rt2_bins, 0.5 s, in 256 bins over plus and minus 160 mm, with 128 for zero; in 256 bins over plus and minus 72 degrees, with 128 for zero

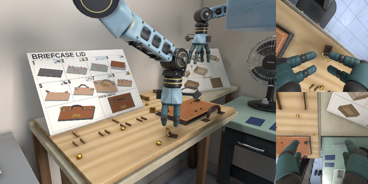R 394 -240 219, 0 1 -100, 1 -100 -1, 112, tips 19 -66 131, 19 66 131, -19 66 131, -19 -66 131. L 225 200 43, -3 7 -100, -60 80 8, 24, tips 19 20 109, 19 -20 109, -19 -20 109, -19 20 109. Base. Camera -135 660 314, 72 -64 -26, -67 -74 -1

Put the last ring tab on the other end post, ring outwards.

0 128 128 128 128 128 128 0 128 128 128 128 128 128 128 128 128 128 128 128 126 136 119 123 127 118 200 128 128 128 128 128 128 128 128 128 128 128 128 128 128 128
